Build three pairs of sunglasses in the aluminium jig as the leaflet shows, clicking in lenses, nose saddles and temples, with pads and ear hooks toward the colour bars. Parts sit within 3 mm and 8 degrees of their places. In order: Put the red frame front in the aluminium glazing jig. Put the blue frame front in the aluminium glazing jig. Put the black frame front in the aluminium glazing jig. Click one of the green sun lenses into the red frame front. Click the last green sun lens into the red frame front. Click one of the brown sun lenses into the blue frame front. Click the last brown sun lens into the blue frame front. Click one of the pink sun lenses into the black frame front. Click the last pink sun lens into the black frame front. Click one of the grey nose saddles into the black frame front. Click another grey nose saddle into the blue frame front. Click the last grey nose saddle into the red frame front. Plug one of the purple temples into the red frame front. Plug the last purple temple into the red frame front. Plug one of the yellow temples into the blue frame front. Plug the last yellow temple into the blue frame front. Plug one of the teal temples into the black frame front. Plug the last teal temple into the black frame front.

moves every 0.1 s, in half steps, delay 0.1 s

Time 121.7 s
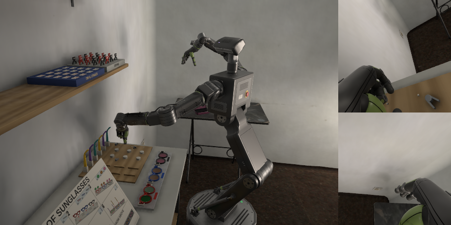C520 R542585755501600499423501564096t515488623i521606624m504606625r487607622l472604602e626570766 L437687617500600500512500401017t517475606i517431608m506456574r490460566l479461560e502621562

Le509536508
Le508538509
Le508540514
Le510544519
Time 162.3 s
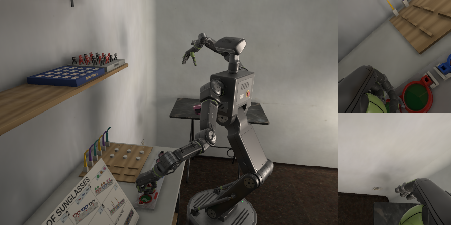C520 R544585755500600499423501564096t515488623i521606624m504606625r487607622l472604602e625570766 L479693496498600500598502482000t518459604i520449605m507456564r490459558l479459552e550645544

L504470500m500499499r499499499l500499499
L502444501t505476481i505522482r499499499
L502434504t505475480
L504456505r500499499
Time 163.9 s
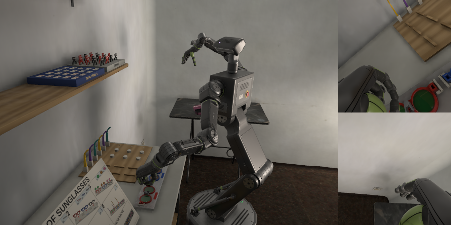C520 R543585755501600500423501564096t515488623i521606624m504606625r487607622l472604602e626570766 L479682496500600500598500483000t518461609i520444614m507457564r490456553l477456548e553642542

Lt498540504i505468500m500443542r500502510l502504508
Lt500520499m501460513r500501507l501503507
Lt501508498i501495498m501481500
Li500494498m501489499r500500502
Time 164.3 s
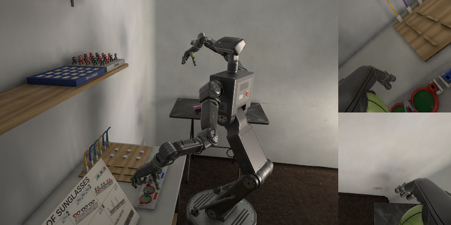C520 R543585755501600500423501564096t515488623i521606624m504606625r487607622l472604602e626570766 L479682496500600500598500483094t515510623i523399626m506405626r490459563l479460555e553642542

Li500494498r500500502l500500502
hold
Lt500499500
L499496506t500486502i500508501m500508500l500500502
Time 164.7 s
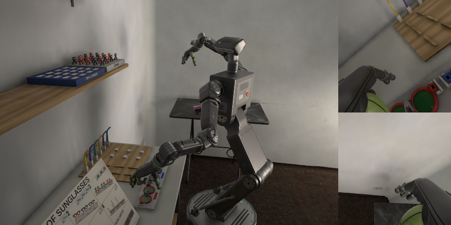C520 R543585755501600500423501564096t515488623i521606624m504606625r487607622l472604602e626570766 L479682496500600500598500483096t515513622i523395624m506394625r490459566l478461558e553642542

L488496525t500482502i500513501m500513500
L476494546501498503500t500483501m500513500
L463492569508490507500t500487500m500513500
L453492586516480512500t500487500i500507499m500512500
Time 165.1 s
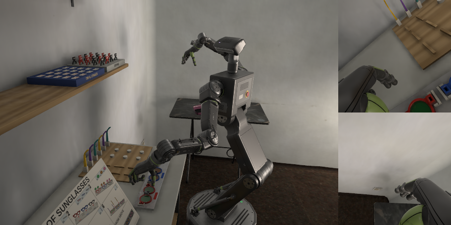C520 R543585755501600500423501564096t515488623i521606624m504606625r487607622l472604602e626570766 L475681503499600501599502484072t515495624i523408626m506407625r490459566l478461559e553645544

L450492591523474516500t500486500i500510499m500512500
L453492591527470518500t500488500i500511500m500512500
L455492587530466520500t500490500i500512500m500512500
L457494584531464522500t500492500i500512500m500512500
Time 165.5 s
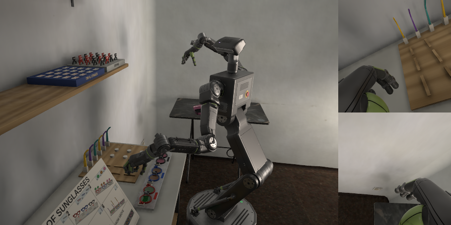C520 R542585755501600500423501564096t515488623i521606624m504606625r487607622l472604602e626570766 L463680524485597517599514507044t515480624i523419625m506423625r490459566l478461560e554656553

L460496578531464522500t500493500i500512500m500510500
L462496575531464522500t500498500i500510500m500505500e490556586
L464496571531462522500t500497500i500505500m500503500
L465496572532464521500t500497499
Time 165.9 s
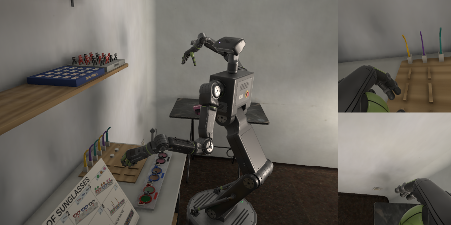C520 R542585755501600500423501564096t515488623i521606624m504606625r487607622l472604602e626570766 L453679541462587531589525538025t515473624i523433625m506434625r490459566l478461560e553668569

L465496572532464521500t501486496i500505498m500507498r500500498l501500498
L465498572531464522500t500495498i500503499m500503499r500500499l501500500
L465498572531464522500t501490497i499507498m500505498r500500497l500500498
L464498574529464521500t500503502i500499501m500499501r500500501l500500501
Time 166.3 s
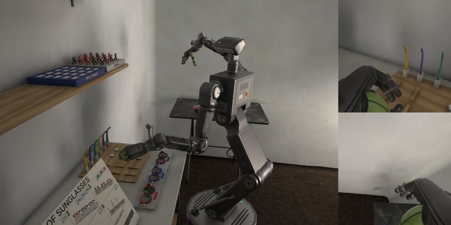C520 R542585755501600500423501564096t515488623i521606624m504606625r487607622l472604602e626570766 L444678558439570536569526567011t516464622i523437624m506438624r490459565l479461559e549677593

L462498575529464521500t499507503i501497502m500496502
L460498578531464522500e471478640
L459498585532464521500e478470628
L456498590530464520500t500502500e481460618
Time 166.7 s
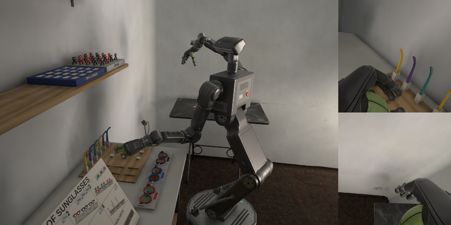C520 R542585755501600499423501564096t515488623i521606624m504606625r487607622l472604602e626570766 L434678575419550531544517588020t515470625i524435626m506435626r490459566l479461559e543676623

L453498591526466519500e475448612
L454500589522470517500e468436604
L457506579516480512500e468438581
L464508567510490506500e471448555
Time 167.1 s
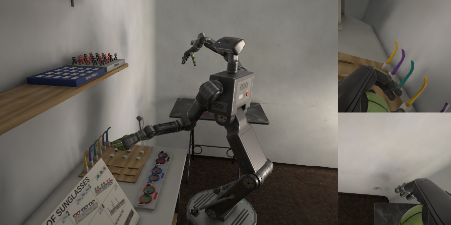C520 R542585755501600499423501564096t515488623i521606624m504606625r487607622l472604602e626570766 L423677595408533518520503598021t515471624i524435626m506435626r490459566l479461559e537665647

L475508543e478464534
L486508524e485478519
L495504509e492490507
L499500502500500500500e496496502
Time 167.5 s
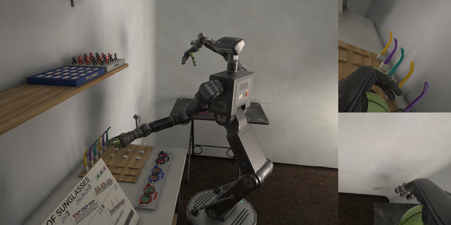C520 R543585755501600499423501564096t515488623i521606624m504606625r487607622l472604602e626570766 L417679604407531517518500598021t515471624i524435626m506435626r490459566l479461559e532656656

Le497500501
hold
L497498498
L477506500500498500500
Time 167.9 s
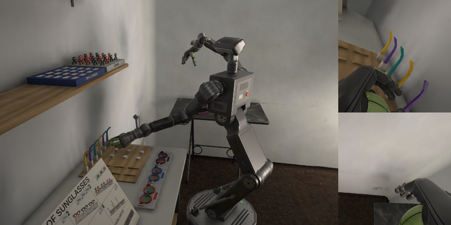C520 R543585755501600499423501564096t515488623i521606624m504606625r487607622l472604602e626570766 L417679604406531517518501598021t515471624i524435626m506435626r490459566l479461559e532656656

L457514503
L453514505500498500500
L463512504
L480506502
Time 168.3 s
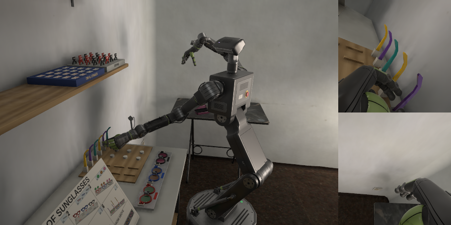C520 R542585755501600499423501564096t515488623i521606624m504606625r487607622l472604602e626570766 L408682605406531515516501599021t515471624i524435626m506435626r490459566l479461559e524652655

hold
hold
Lt500495500i500507500m500506500
hold
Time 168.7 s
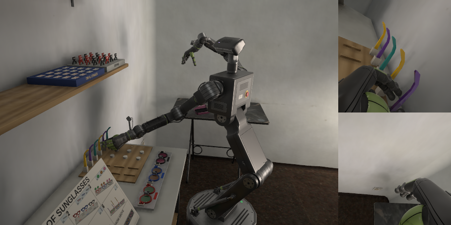C520 R543585755501600499423501564096t515488623i521606624m504606625r487607622l472604602e626570766 L407683605406531515516501599021t515471624i524435626m506435626r490459566l479461559e521651654

Lt500495500i499508499m500506499
Lt500495500i499508499m500506499
Lt500496500m500506500
Lt500495500i500505500
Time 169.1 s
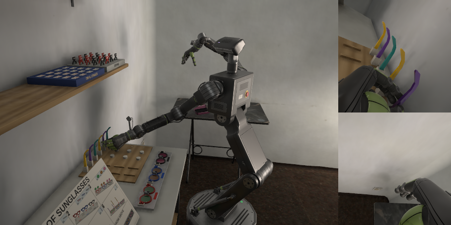C520 R542585755501600499423501564096t515488623i521606624m504606625r487607622l472604602e626570766 L407683605406531515516501599005t515465625i523445626m506443625r490459566l479461559e521651654

Lt500500499i500501500m500505500
Lt501490497i499505498m500504498
Lt503474489i497512494m499510493r500500497l500500498
Lt505461480i496518491m498516490
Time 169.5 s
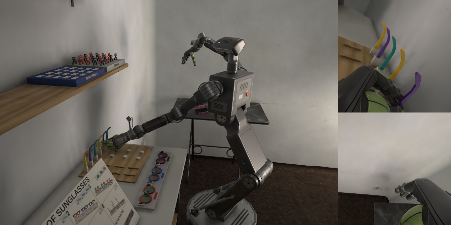C520 R542585755501600499423501564096t515488623i521606624m504606625r487607622l472604602e626570766 L407683605406531515516501599002t515464624i524448625m507447625r490459566l479461559e521651654

Lt506461478i495519490m498517489l501500497
Li496520490m498518489r500500497
Ll501499498
Lr500500497l500500498
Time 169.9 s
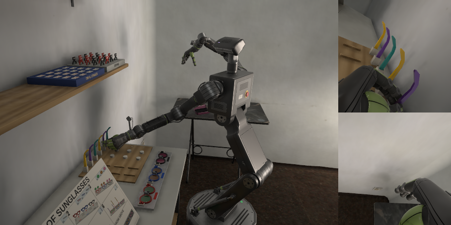C520 R542585755501600499423501564096t515488623i521606624m504606625r487607622l472604602e626570766 L407683606406531515516501599000t515461624i523448625m506447625r491459562l479461556e521650654

Lr499500497l500500498
hold
Li495521489r500499497l500499498
L504498498
L505498496
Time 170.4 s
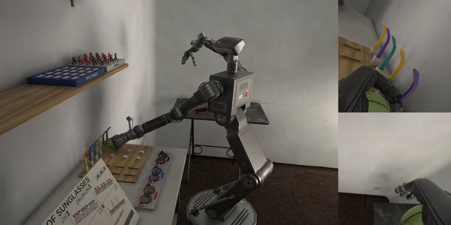C520 R542585755501600499423501564096t515488623i521606624m504606625r487607622l472604602e626570766 L407683605406531515516501599000t515461624i523447625m506447625r490459559l479460554e521651654

Li494520490r499499498l500499498
L502496497
hold
hold
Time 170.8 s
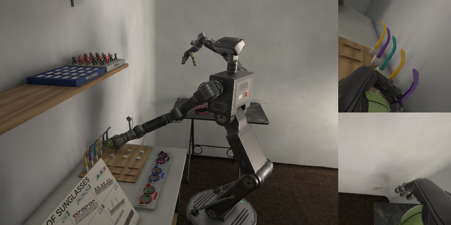C520 R542585755501600499423501564096t515488623i521606624m504606625r487607622l472604602e626570766 L407683605406531515516501599000t515461624i524448625m506447625r490458556l478459551e521651654

L504488498
L504476498
L504464498
L504462498
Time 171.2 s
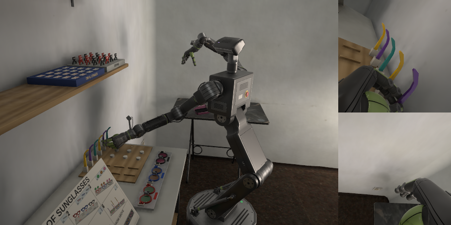C520 R542585755501600499423501564096t515488623i521606624m504606625r487607622l472604602e626570766 L407681605406531515516501599000t515461624i524448625m506447625r490458556l478459551e521650655

L501460498
L501456498
L512462495t505463479i494521489r500499500
L526476487
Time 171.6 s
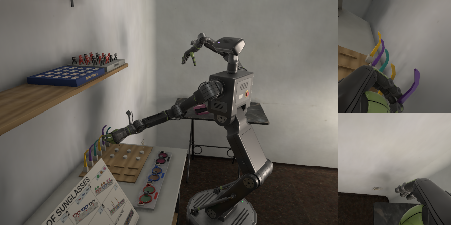C520 R543585755501600499423501564096t515488623i521606624m504606625r487607622l472604602e626570766 L407672605406531515516501599000t515461624i524448625m506447625r490458556l478459551e521647658

L548492468
L570506450e564572465
L579512435e577592438
L574512423e572586423
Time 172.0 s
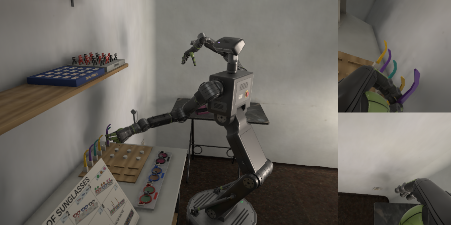C520 R542585755501600499423501564096t515488623i521606624m504606625r487607622l472604602e626570766 L417670598406532515516501599000t515461624i524447625m506447625r490457556l478459551e530655655

L566508413
L555500407
L548496403
L545494401
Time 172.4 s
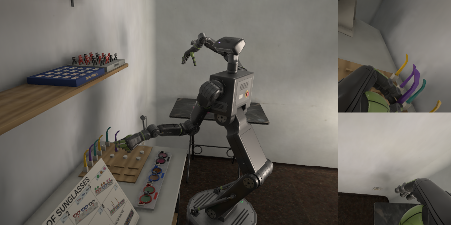C520 R543585755501600499423501564096t515488623i521606624m504606625r487607622l472604602e626570766 L432672580406531515516501599000t515461624i524447625m506447625r490457556l478459551e543671638

L546494400
L544494399
L546494400
L549496402
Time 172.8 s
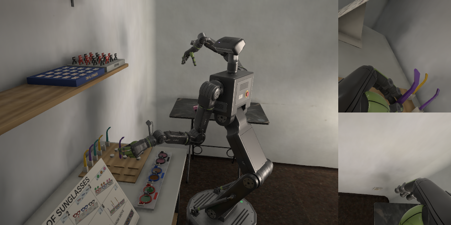C520 R542585755501600499423501564096t515488623i521606624m504606625r487607622l472604602e626570766 L442671558406531515516501599000t515461624i524447625m506447625r490457556l478459551e550678617

L551498403
L553498404
L555500405e556488406
L556500406
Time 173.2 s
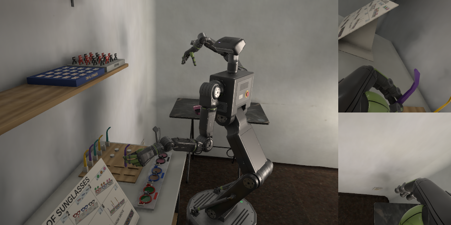C520 R542585755501600499423501564096t515488623i521606624m504606625r487607622l472604602e626570766 L453671536406531515516501599000t515461624i524447625m506447625r490457556l478459551e560679597

L556500406
L555498405
L555500405501500498500i494522488
L552502405
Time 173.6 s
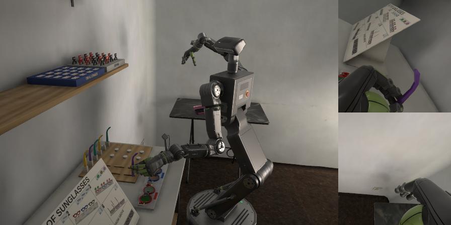C520 R543585755501600499423501564096t515488623i521606624m504606625r487607622l472604602e625570766 L465671515406531515516501599000t515461624i524447625m506447625r490457556l478459551e573672577

L545502413
L539504428
L535506435
L534508437e512452454
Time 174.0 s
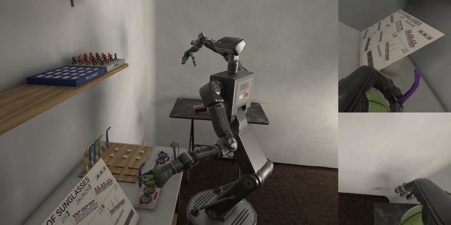C520 R543585755500600499423501564096t515488623i521606624m504606625r487607622l472604602e626570766 L475672495406532515516500599000t515461624i524448625m506447625r490457556l478459551e583659559

L534510437e485492487
L527510449e472514505
L519508467e476514505
L512506484e486508504
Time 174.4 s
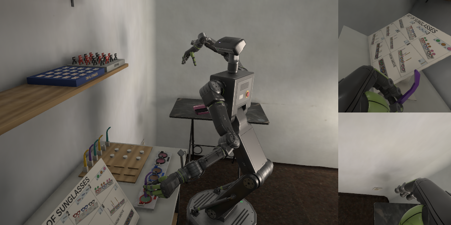C520 R543585755500600500423501564096t515488623i521606624m504606625r487607622l472604602e626570766 L482674482406532515516500599000t515461624i524448625m506447625r490457556l478459551e582654554

Le495502501
hold
hold
hold
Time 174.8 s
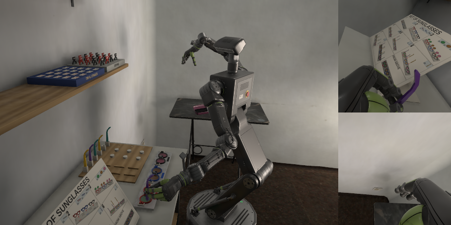C520 R543585755500600500423501564096t515488623i521606624m504606625r487607622l472604602e626570766 L484676479406532515516500599000t515461624i524448625m506447625r490457556l478459551e580655555

hold
hold
L500496504
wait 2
L499498502
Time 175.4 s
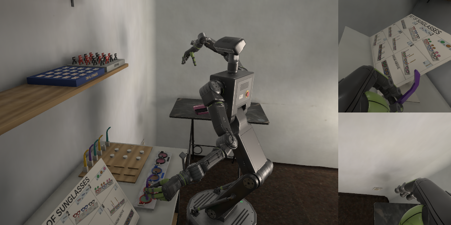C520 R543585755501600500423501564096t515488623i521606624m504606625r487607622l472604602e626570766 L484675480406532515516500599000t515461624i524448625m506447625r490457556l478459551e580655555

L489500503500496500500
L481500505501492498500
L478500506502490497500
L480500507501492498500e504480481
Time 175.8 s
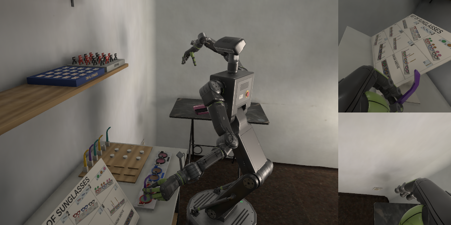C520 R543585755501600500423501564096t515488623i521606624m504606625r487607622l472604602e626570766 L481676480406533511512499599000t515461624i524448625m506447625r490457556l478459551e581654553

L484506507502494501500e491504499
L485512505502494501500
L491514504
L498512503
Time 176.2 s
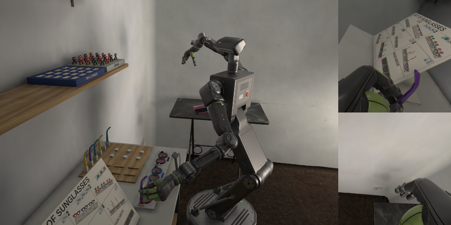C520 R543585755501600500423501564096t515488623i521606624m504606625r487607622l472604602e626570766 L477678481406533507507498600000t515461624i524448625m506447625r490457556l478459551e580653552

L502508501
Li494523487
hold
hold
